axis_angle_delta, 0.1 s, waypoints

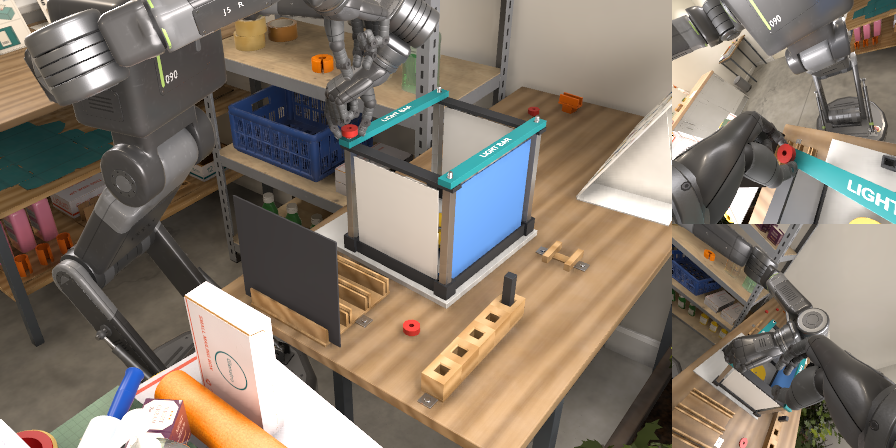R 470 -77 1227, 3 9 -100, 16 98 9, 23, tips 15 28 125, 24 66 126, 7 66 126, -10 40 66, -22 39 59. L 416 5 1069, 0 0 -100, 85 52 0, 14, tips 16 -27 124, 15 -67 125, 6 -44 64, -10 -41 57, -22 -42 51. Base. Camera 918 -1007 1629, -39 73 -56, 90 44 -5

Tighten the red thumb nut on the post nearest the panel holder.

right position: 0.0 0.0 0.0; rotation: -0.99 0.14 -0.06 0.2; thumb: 0.0 0.0 0.0; index: 0.0 0.0 0.0; middle: 0.0 0.0 0.0; ring: 0.0 0.1 -0.1; little: 0.0 0.0 0.0
left position: 0.0 0.1 0.0; rotation: 0.02 0.00 1.00 30.5; gripper: 1.9; thumb: -0.1 0.3 0.0; index: 0.0 -0.3 0.0; middle: 0.0 0.0 0.0; ring: 0.0 0.0 0.0; little: 0.0 0.0 0.0
base: 0.0 0.0 0.1
